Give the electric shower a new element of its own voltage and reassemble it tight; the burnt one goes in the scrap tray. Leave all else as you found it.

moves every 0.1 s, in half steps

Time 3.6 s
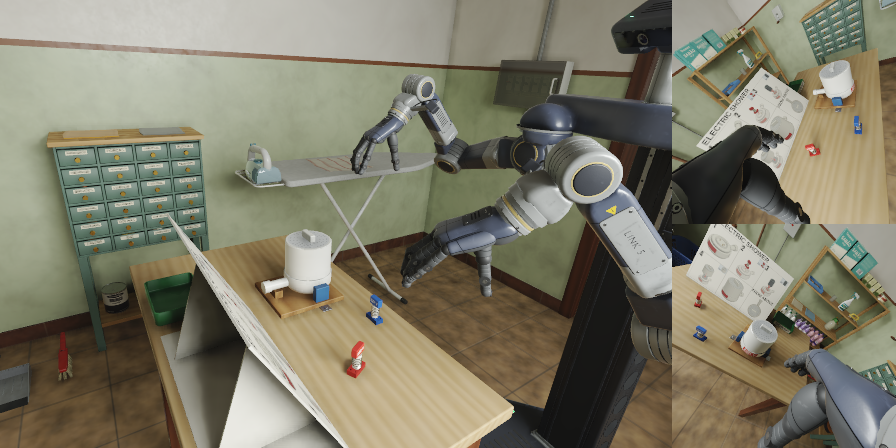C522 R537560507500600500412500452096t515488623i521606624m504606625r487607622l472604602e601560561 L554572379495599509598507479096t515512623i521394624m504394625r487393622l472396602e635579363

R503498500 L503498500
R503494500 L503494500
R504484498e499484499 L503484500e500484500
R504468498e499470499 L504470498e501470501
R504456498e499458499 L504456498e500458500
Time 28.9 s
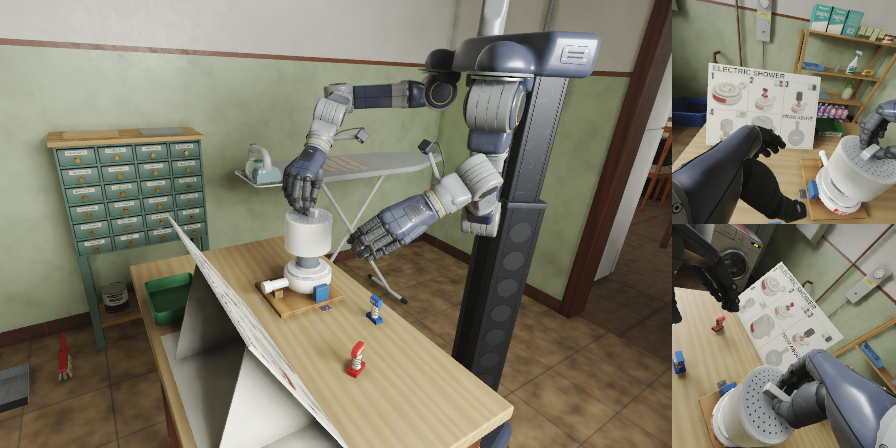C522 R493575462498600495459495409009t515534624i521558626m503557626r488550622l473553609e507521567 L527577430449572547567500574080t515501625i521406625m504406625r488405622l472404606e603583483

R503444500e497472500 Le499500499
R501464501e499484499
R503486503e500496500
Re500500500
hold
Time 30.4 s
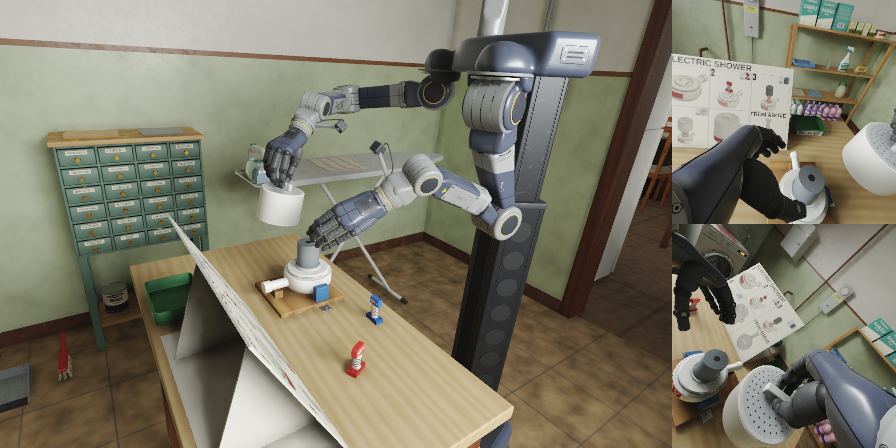C522 R473568490480597483462477410009t515534624i521558626m503557626r488550622l473553609e514524595 L504584452449572547568500573080t515501625i521406625m504406625r488405622l472404607e611581480

R464548562484500523500e545552563 L471534531
R479572543484500526500 L485524519
R492584523484498526500 L496510507
R502586507484498526500
R506582503484500523500 L503500497500502500500
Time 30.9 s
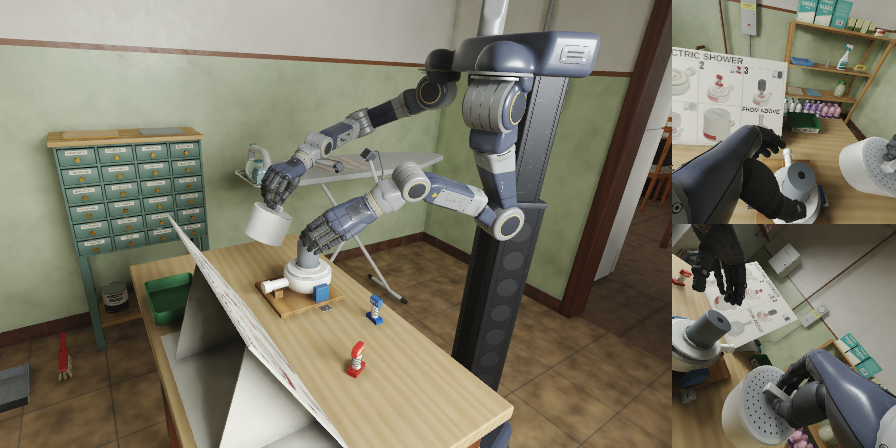C522 R468589497459586468471455416009t515534624i521558626m503557626r488550622l473553609e527544606 L501588455449572547568500573080t515501625i521406625m504406625r488405622l472404607e612581479

R507566501489500517500
R506546500
R503526500
R501510499500500500500i499487495m501493497
hold
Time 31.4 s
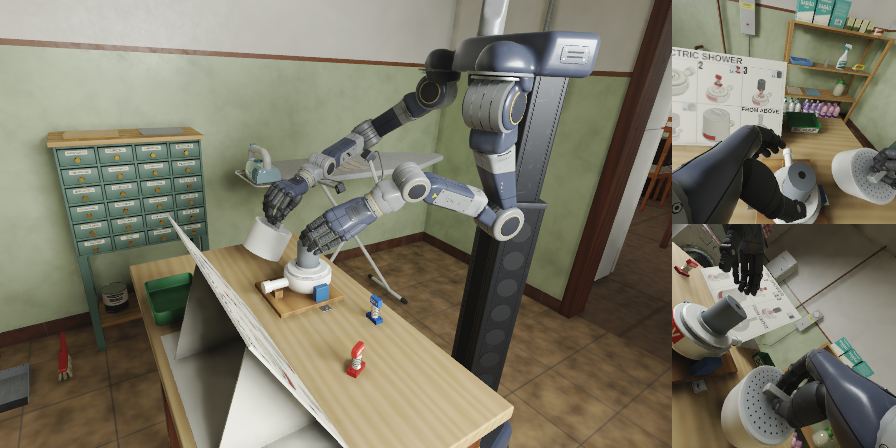C522 R469598497454582465474450417009t515534624i520557626m504557626r488550622l473553609e533554604 L501588455450572547569500573080t515501625i521406625m504406625r488405622l472404607e612581479

hold
hold
hold
R503498500499500501500
L503498497
R501498499
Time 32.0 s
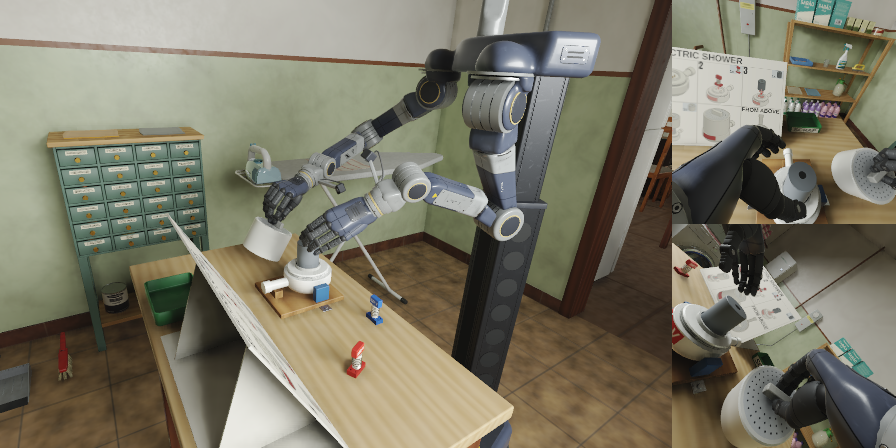C522 R469598497454582465474450417009t515533624i520557626m504557626r488550622l473553609e534554604 L501588455450572547568500573080t515501625i521406625m504406625r488405622l472404607e612581479

hold
hold
L501502501i500501500m500501500r500501500l500501500
L495510506t500498500i500502500
L490520510t500492501i500505501m500502500l500501500
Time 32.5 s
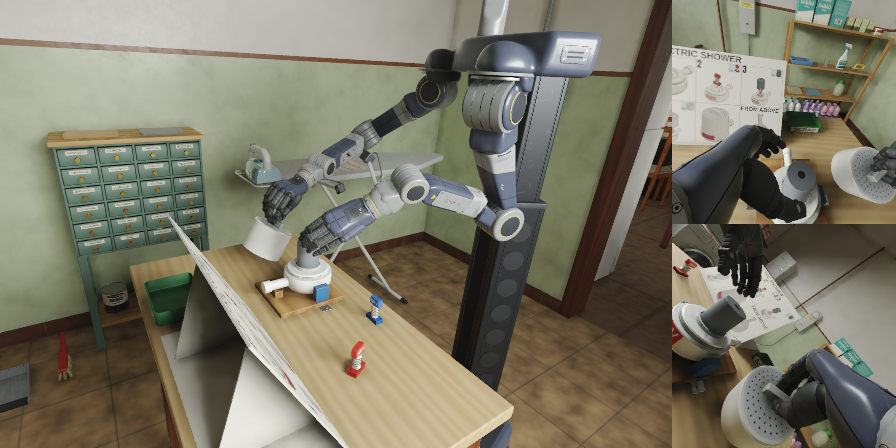C522 R469597497454582465474450417009t515533624i520557626m504557626r488550622l473553609e533554604 L500589456450572548569500573078t515500625i521407625m504406625r488406622l472405607e612581479

L486526515501498501500t500498500i500502500m500501500
L485532516t500501500i500499500l501502501
L484532518t500504499
L485530516
L486528515l500499500
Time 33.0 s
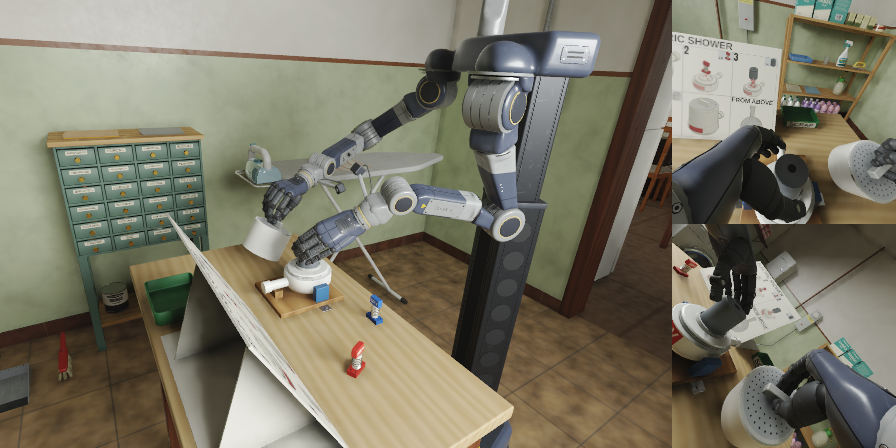C522 R468597497454582465474450417009t515533624i520557626m504557626r488550622l473553609e533554604 L496598460449572548568500573078t515500624i521407625m504407625r488406622l473407608e613581479

L489524512
L493514507
hold
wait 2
Lt500491500i500508500m500508500r500508500l500507502
Lt500487500i500512500m500512500r500512500l500511502
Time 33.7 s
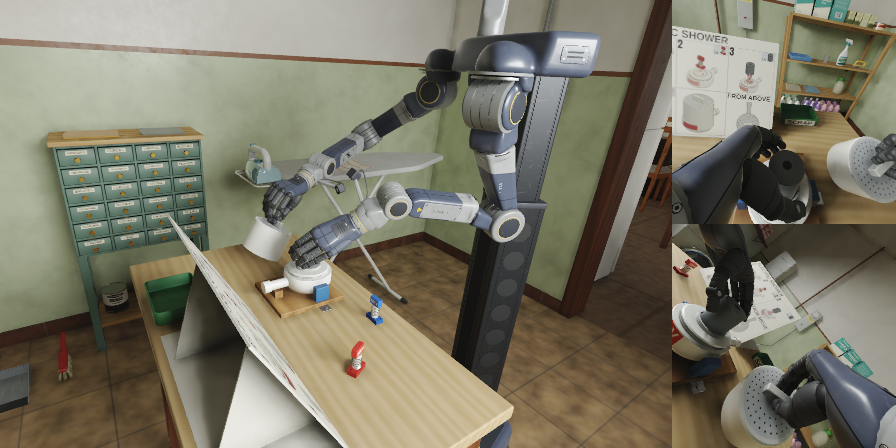C522 R469597497454582465474450417009t515533624i520557626m504557626r488550622l473553609e533554604 L494600461449572548568500573075t515498624i521408626m504408625r488408622l473407608e612582478

Rt502516495 Lt500487500i500511500m500512500r500512500l500511501
Lt500489500i500511500m500512500r500512500l500512500
Lt500490500i500512500m500512500r500512500l500512500
Lt500502500i500512500m500502500r500512500l500512500
Lt500499500i500500499r500503500l500502500
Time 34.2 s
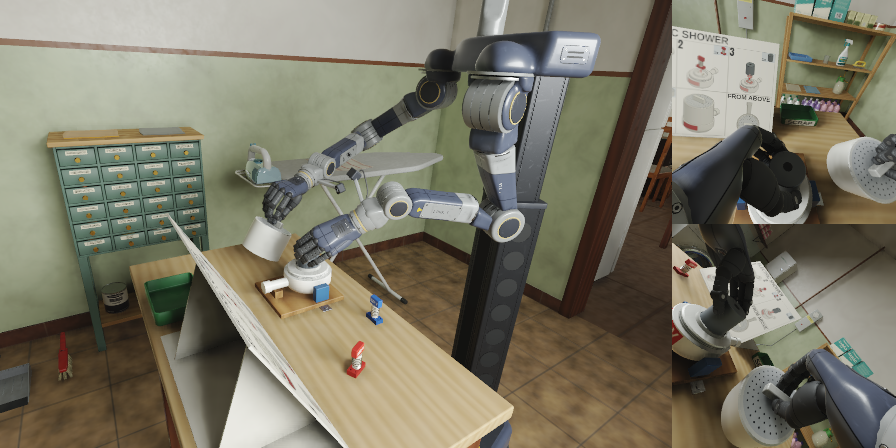C522 R468597497454582465474450417009t515533624i520557626m504557626r488550622l473553609e533554604 L494600461449572547568500573049t515487625i521424626m504423626r488427622l473427609e612582478

Lt501493499i500500499m500501499
Lt501486499i500501499m500502499
Lt501488499
L503488500t500489499i499506500m500506499r500501500l500501500
R503498500 L503470500
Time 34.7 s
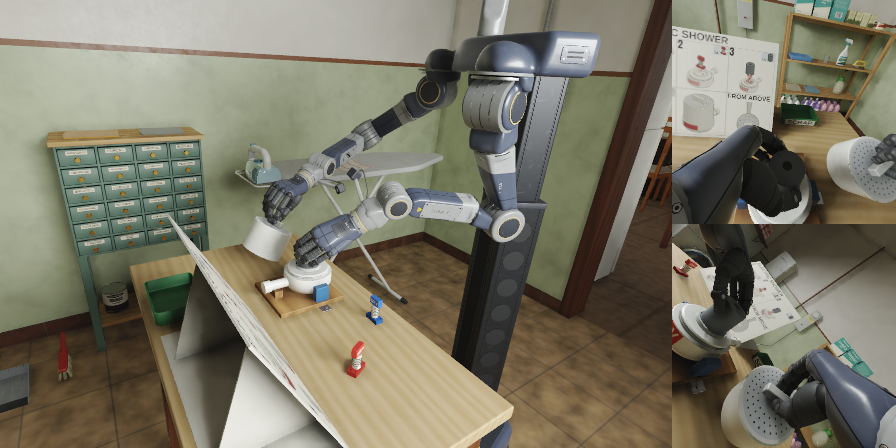C522 R469597497454582465474450417009t515533624i520557626m504557626r488550622l473553609e533554604 L494599461449572548568500573049t515485624i521422625m504421626r487426622l473426609e612582478

L501450499
L501432499i500506499r500502500l500501500
L503424494500498500500
L502424486500494500500
L500444462500488500500
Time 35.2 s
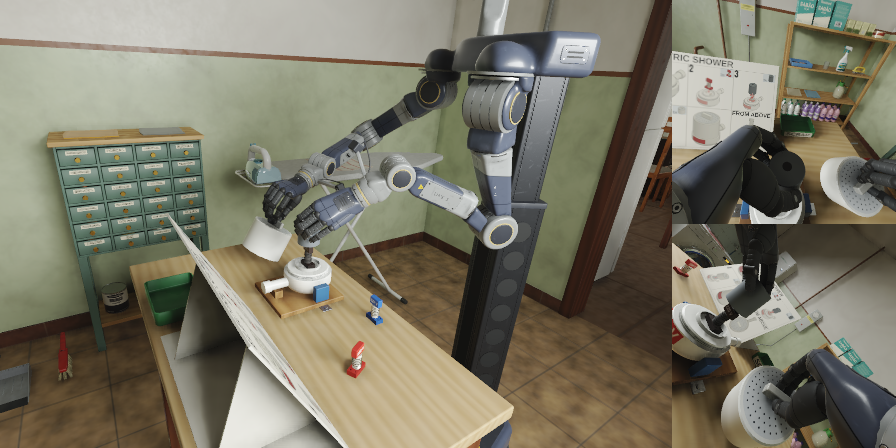C522 R469597497454582465474450417009t515533625i520557626m504557626r488550622l473553609e533554604 L494582460448572546566500575048t515486624i521423625m504422626r487427622l473427609e606585472

L500474429500480500500
L502496407500474500500
L502506401500472500500
L502508401499472501500
L500506400499472501500
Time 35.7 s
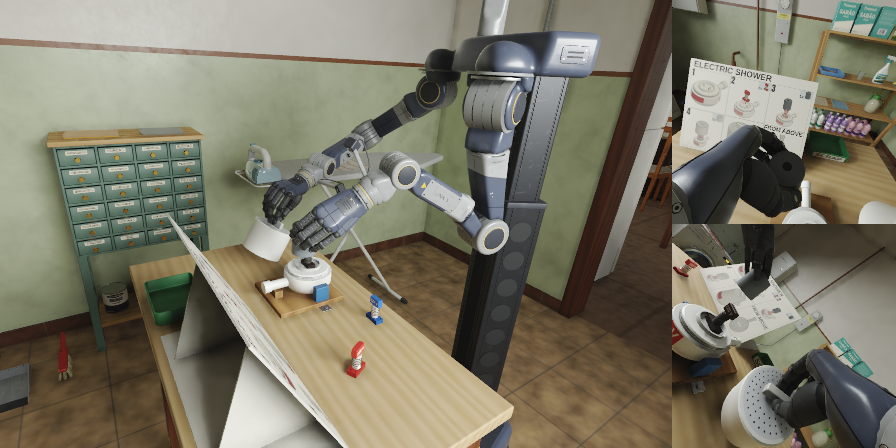C522 R469597497454582465474450417009t515533625i520557626m504557626r488550622l473553609e534554604 L493580436439572533547500588048t515486624i521423625m504422626r487427622l473427609e599586468

L501520408500472500500
L501544422500476500500
L504566446500484500500
L503582476500492500500
L503590494e518492536
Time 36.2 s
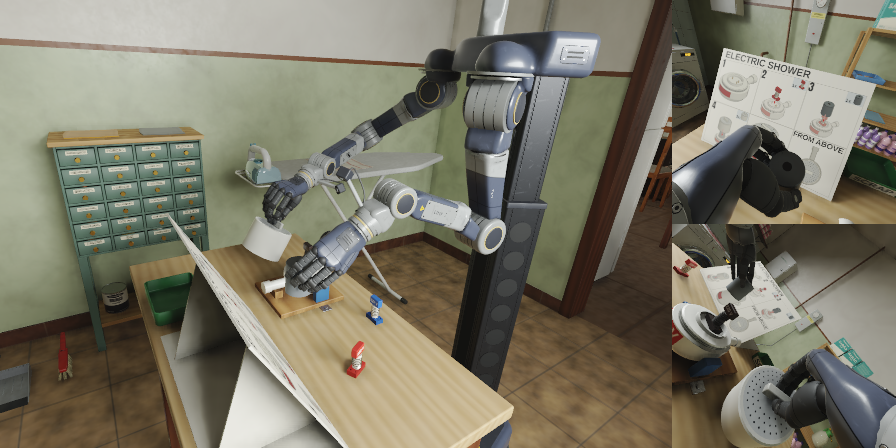C522 R469597497454582465474450417009t515533624i520557626m504557626r488550622l473553609e534554604 L493594418434572522531499595048t515486624i521423625m504422626r487427622l473427609e599586470

L501590501
L503578503t499489499r501502499
L503562503
L503538500
hold
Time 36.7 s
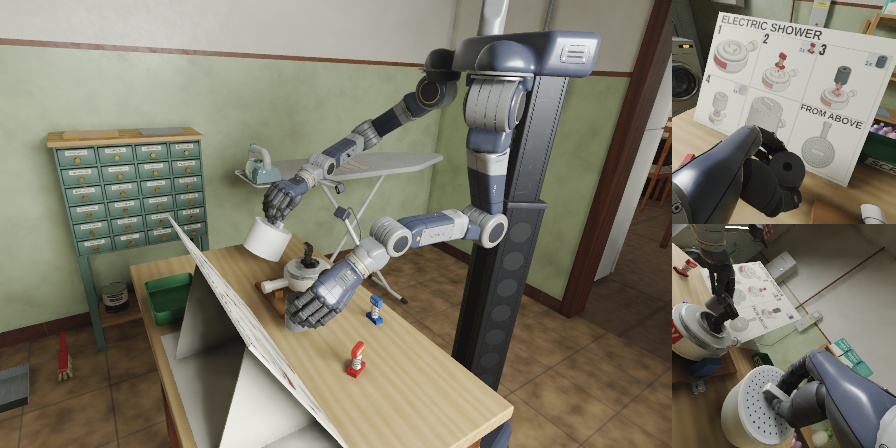C522 R469598497454582465474450417009t515533625i520557626m504557626r488550622l473553609e534554604 L493613418434572522531500595048t515486625i521424625m504422626r488427621l473427609e601585475

L503502500m500504499r500501500
hold
hold
L503508500
L501518499499500499500
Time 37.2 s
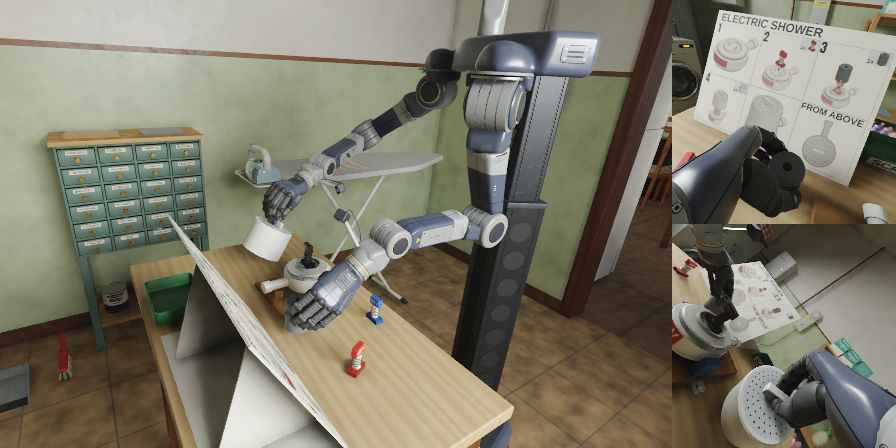C522 R469597497454582465474450417009t515533625i520557626m504557626r488550622l473553609e534554604 L493614418434572522531500595048t515486625i521424625m504422626r488427622l473427609e601585475

L501524499
L500522497501500499500
hold
L503502500
hold
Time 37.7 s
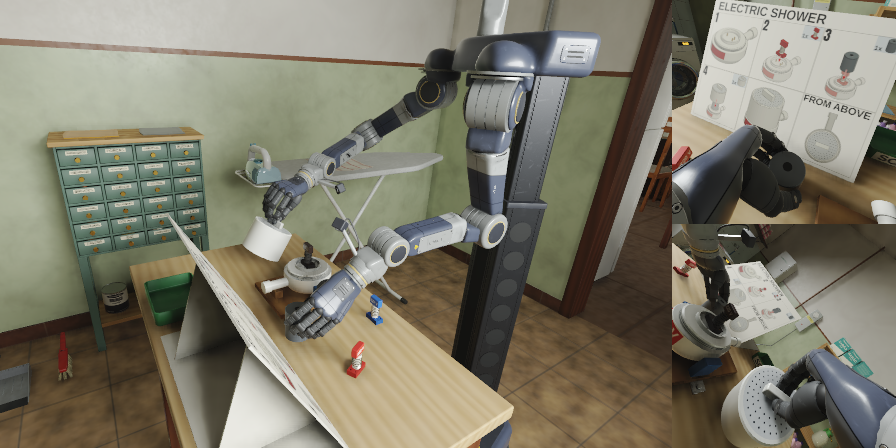C522 R469597497454582465474450417009t515533625i520557626m504557626r488550622l473553609e534554604 L493618418435572522531499595048t515486625i521424625m504422626r488427622l473427609e601585474

L503500500
Lt499492499i500503499m500503499r500501500
Lt500497500i500501500m500501500
L503498500t500501500i500499500m500499500r500499500l500499500
L503496500t500502500i500498500m500498500r500498500l500497500
L503492500t500503500i500497500m500496500r500496500l500496500
L504480498t500504500i500496500m500495500r500495500l500495500
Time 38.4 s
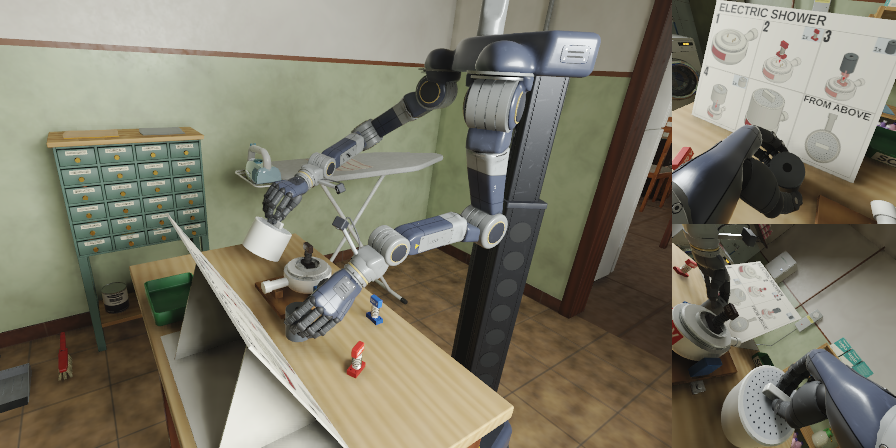C522 R469597497454582465474450417009t515533625i520557626m504557626r488550622l473553609e533554604 L493617417435572522531499595054t515489625i521421625m504419626r487424622l473424609e601585474

L507462498t500508500i500489500m500490500r500486500l500484499
L510440498i500491500m500492500r500487500
L511422497t500504500
L513412495
L513410498
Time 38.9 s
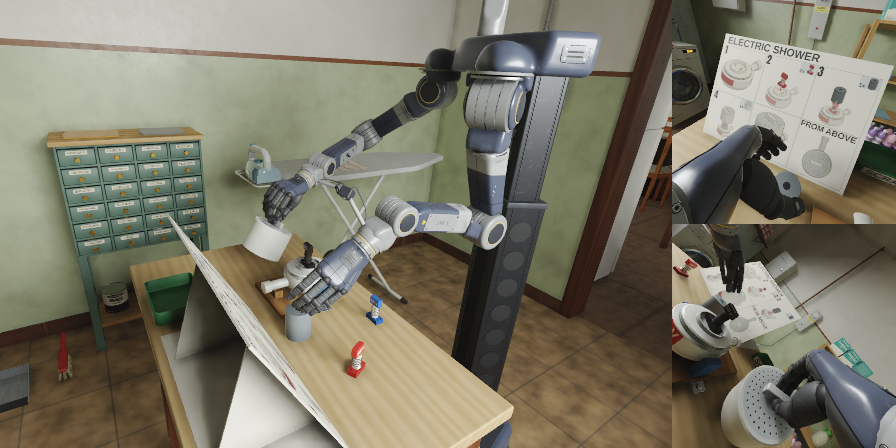C522 R469597497454582465474450417009t515533625i520557626m504557626r488550622l473553609e534554604 L496598417435572522531499595070t515496625i521411625m504410626r487411622l473409608e600585473

L512412511499508499500
L510420528499516499500
L506450555499528499500
L503484579499540499500
L504500590497546497500
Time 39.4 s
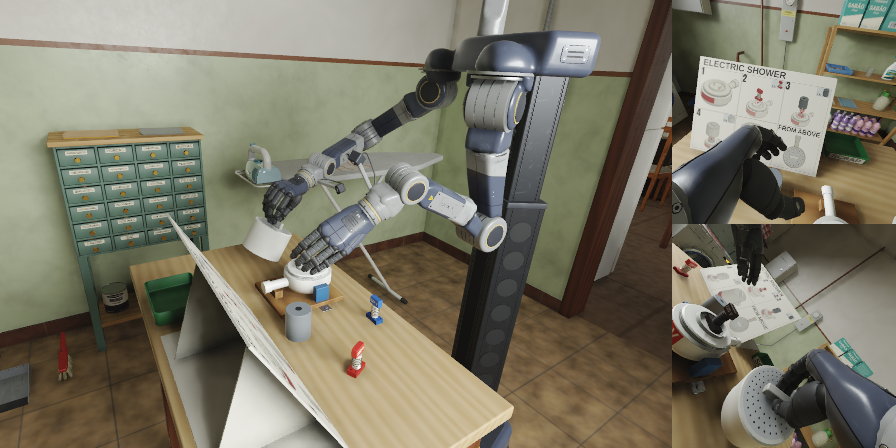C522 R469597497454582465474450417009t515533625i520557626m504557626r488550622l473553609e533554604 L497585431443574535553500585070t515496625i521411625m504410626r487410622l473409608e599586471

L502504592497548497500
L502504589499546499500
L502504586499544499500
L503502571499536499500
L501502550499526499500
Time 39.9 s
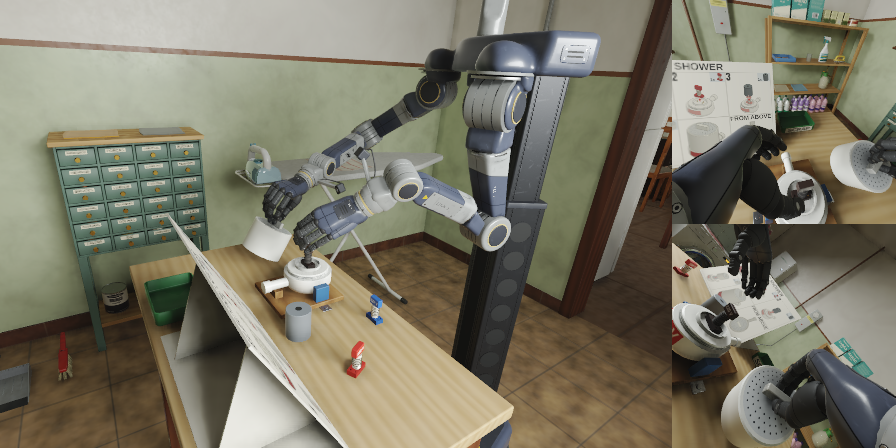C522 R469597497454582465474450417009t515533625i520557626m504557626r488550622l473553609e533554604 L498586453461576552581501559070t515496625i521411625m504410626r487410622l473409608e602585471

L502500527
L502500507500504500500
hold
hold
L499510504t500497500i500505500m500504500r500504500l500507501
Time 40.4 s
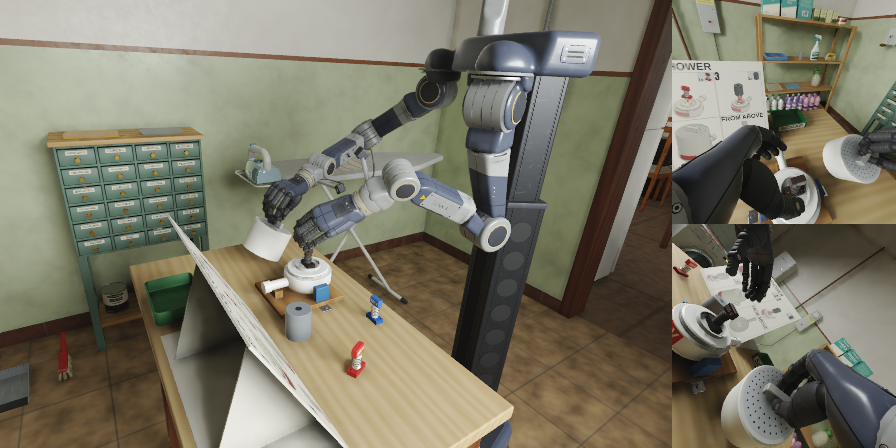C522 R469597497454582465474450417009t515533625i520557626m504557626r488550622l473553609e534554604 L498587455464576553583500556070t515496625i521411625m504410626r487410622l473409608e602586471

L496522510t500489500i500512500m500512500r500512500l500515501
L496528513t500489500i500512500m500512500r500512500l500514501
L495528512t500489500i500512500m500512500r500512500l500511500
L493528513t500490500m500511500l500504500e502498510
L493530513501500499500t500490500i500505500m500506500r500505500l500504500
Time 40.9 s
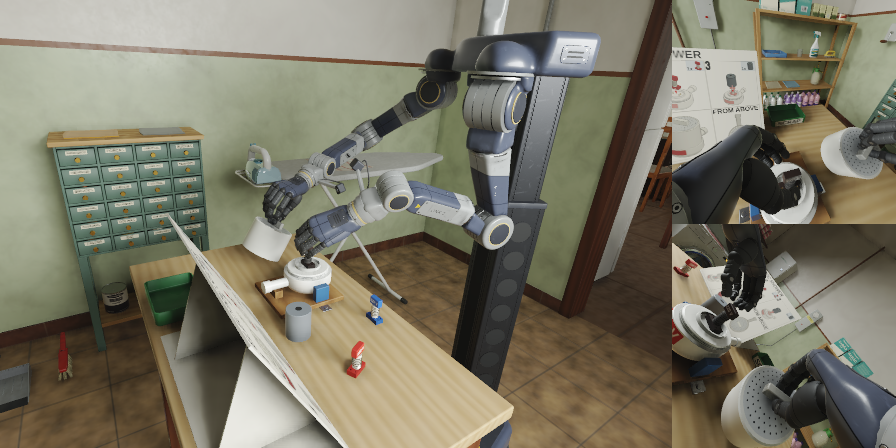C522 R469598497454582465474450417009t515533625i520557626m504557626r488550622l473553609e533554604 L496595459464576554583500556038t515481625i521427625m504428626r487426622l473426609e604585473

L495528512t500497500i500504500m500505500r500505500
L496524510t500496500
L499514507t500497499i500503500m500503499
L501504501t500498500i500501500m500500499
hold
Lm500499500
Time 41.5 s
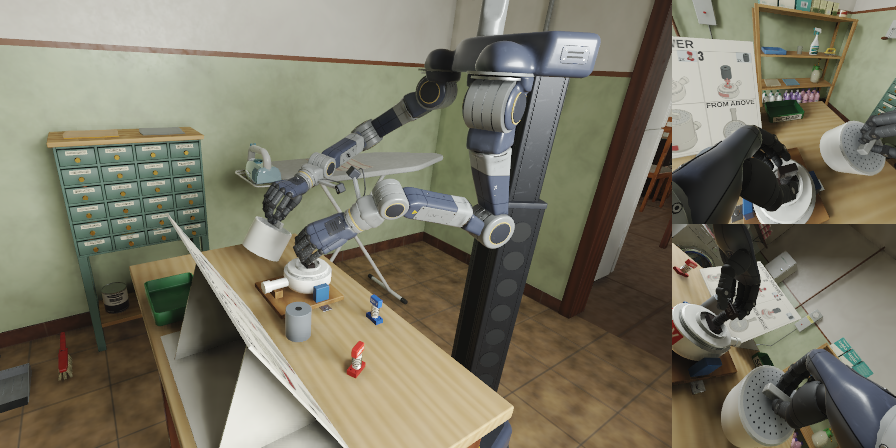C522 R469597497454582465474450417009t515533625i520557626m504557626r488550622l473553609e533554604 L495599461464576554583499556030t515476625i521431625m504431625r488430622l472428609e605585474

Lt500496500i500504500m500503501r500504500l500504500
Lt500494500i500505500m500504501r500505500l500505500
Lt500494500i500505500m500505500r500505500l500505500
Lt500495500i500505500m500506500r500505500l500506500
Lt500495500i500505500m500506500r500505500l500506500
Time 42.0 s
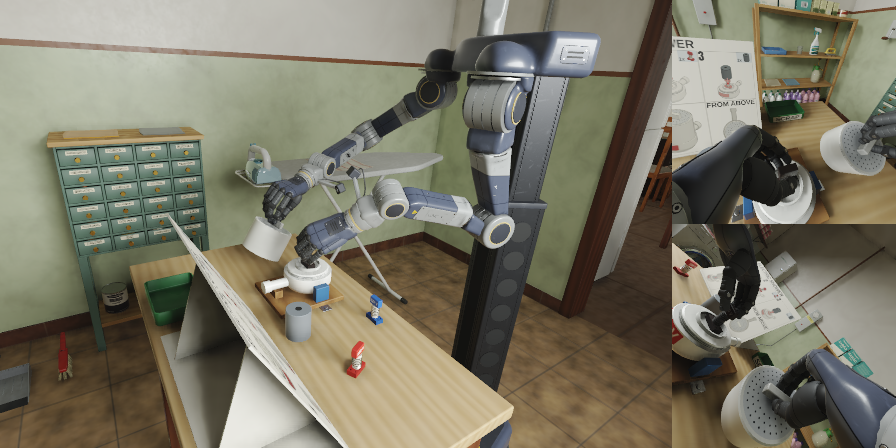C522 R469597497454582465474450417009t515533625i520557626m504557626r488550622l473553609e533554604 L495599461464576554583499556017t515469625i521438625m504437626r487437622l472435610e605585474

Lt500495500i500505500m500505500r500505500l500506500
Lt500495500i500505500m500506500r500505500l500506500
Lt500495500i500502500m500501500r500505500l500506500
Lt500499499m500501499r500506500l500505500
Lt501485495i499508497m501504498
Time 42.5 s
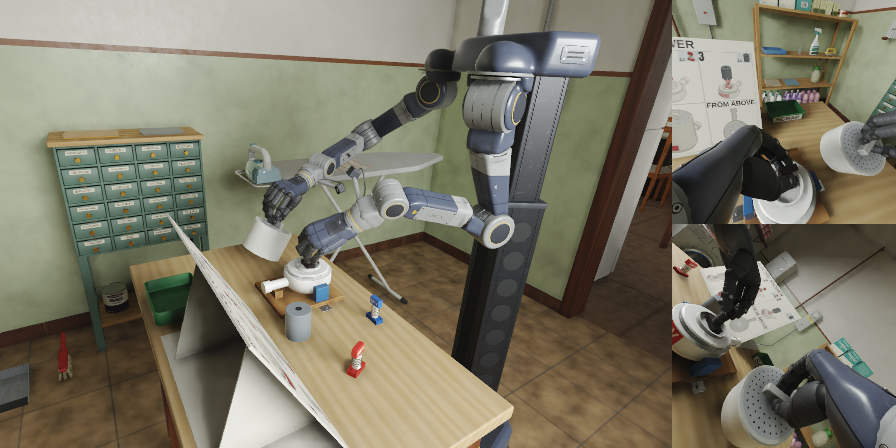C522 R469597497454582465474450417009t515533625i520557626m504557626r488550622l473553609e533554604 L495599461464576554583499556010t515465625i521440626m504440626r487445622l472444610e605585474

L501500501t503473488i499516494m501509496
Lt505464481i499521490m501512494
L503498500
L501490501t504466482i497521491m500512495r500501500l500501500
L501480501
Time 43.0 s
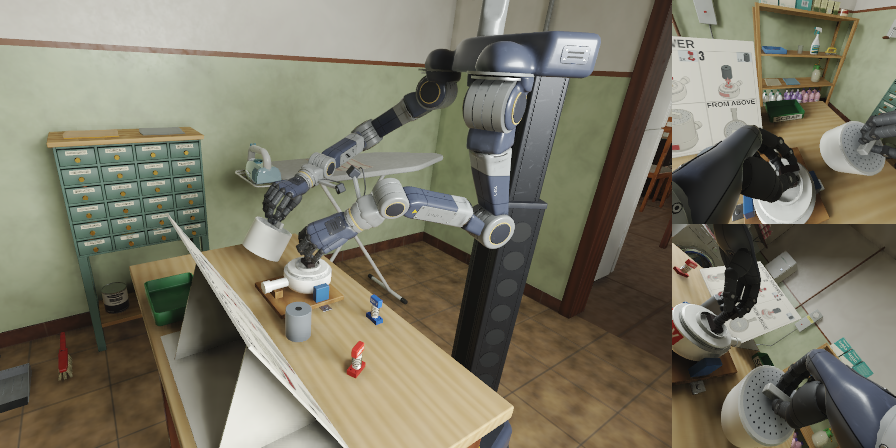C522 R469597497454582465474450417009t515533625i520557626m504557626r488550622l473553609e533554604 L495598461464576554583499556006t517464624i530444625m504442625r487447622l472445610e605585474

L500468500t503465481
L499460499
L491454498t507464481m501514493
L479450497500498500500
L449466491500494500500
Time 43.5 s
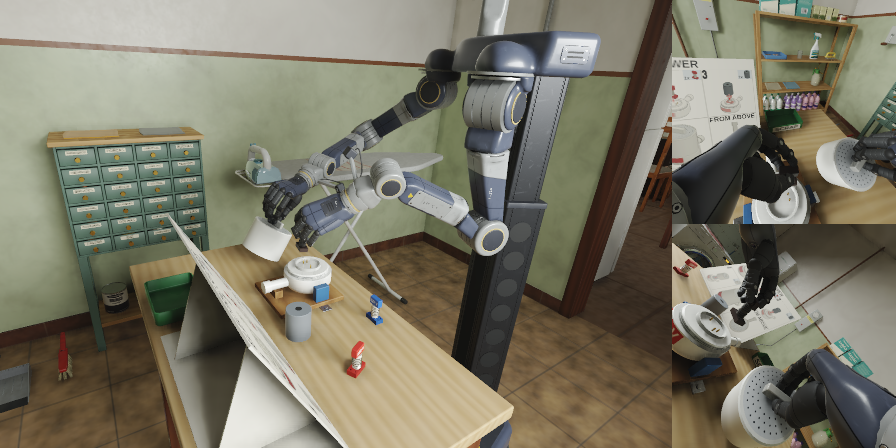C522 R469597497454582465474450417009t515533625i520557626m504557626r488550622l473553609e533554604 L491587460463576553582500557006t514463624i529446625m505440626r488448622l472446610e599587467

L417488486500492500500t508464481i491518491
L402498485500490500500
L400500484500488500500
L402500485500486500500t510465482i501521491m500512495
L403498484500486503500
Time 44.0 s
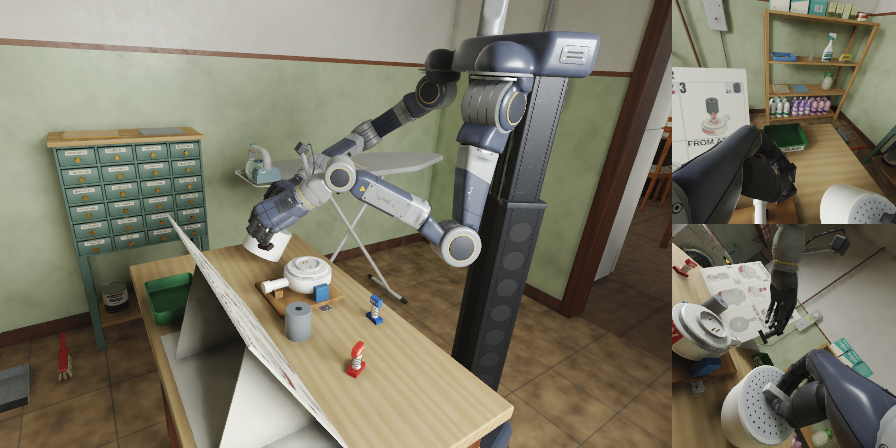C522 R468598497454582465474450417009t515533625i520557626m504557626r488550622l473553609e534554604 L463587456459577549576499565005t517462624i516440626m504444625r488448622l472446610e577586447

L403498484500486503500i504521491m501508496
L402498485500486500500t504467483i503524490e415464462
L402498485500484500500t502468483i502526489e415458471
L403500484500484503500e417456483
L403500484500486503500i494526488m500512494
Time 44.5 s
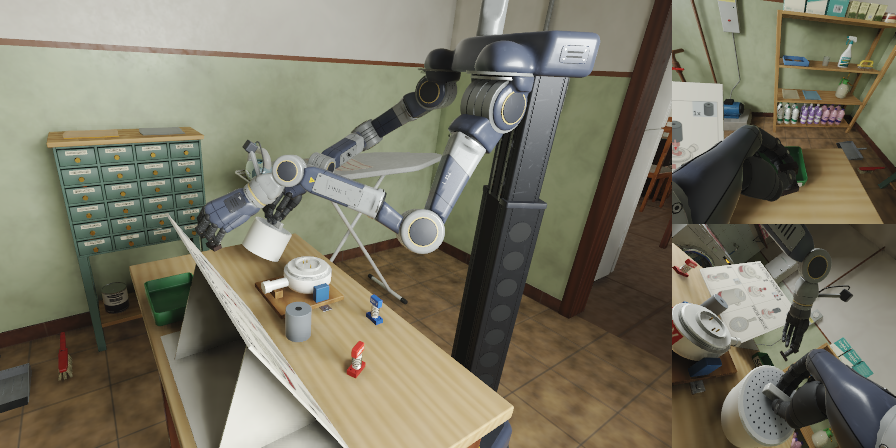C522 R468598497454582465474450417009t515533625i520557626m504557626r488550622l473553609e534554604 L436587452452576544567499574005t518461623i523440626m505441626r488448622l472446610e555576439

L405502485500486500500
L413518488500486500500
L427538490500488500500
L457560493499492501500
L484574496499496501500
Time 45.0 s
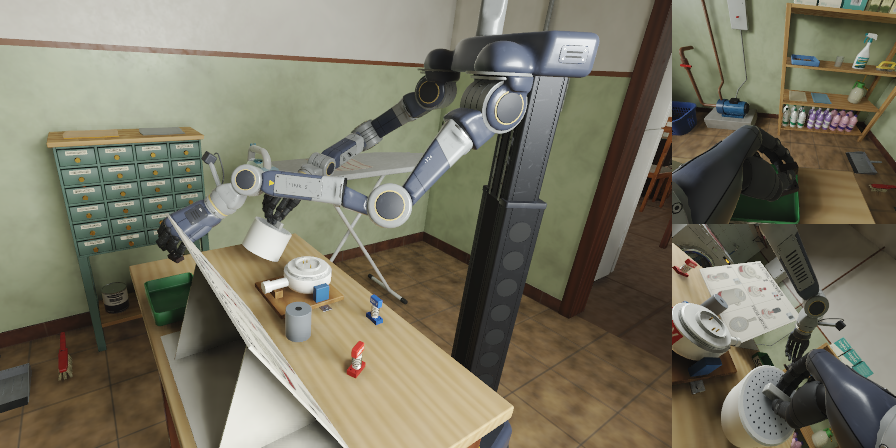C522 R468598497454582465474450417009t515533625i520557626m504557626r488550622l473553609e534554604 L417596449449576539560499580005t518461623i523440626m505441626r488448622l472446610e538564442

L500570497t503469484
L504552498
L506528500
hold
hold
hold
